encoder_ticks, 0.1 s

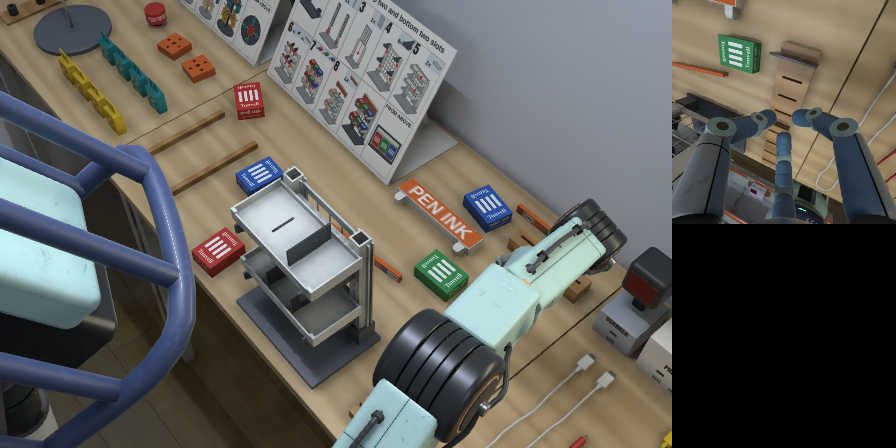R joints -9 47 60 20 68 108, 618 181 998, -5 33 -94, -30 -91 -30, 21, tips 0 -18 146, 16 9 147, -16 9 147. Torso joints 298. Base. Camera -11 -186 2062, 39 48 -79, 77 -64 -1
1948,2583,2734,2277,2816,3273,21,0,-18,146,16,9,147,-16,9,147,298,0,0,2048

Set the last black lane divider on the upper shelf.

2003,2668,2651,2399,2832,3264,21,0,-18,146,15,9,146,-16,9,147,298,0,0,2048
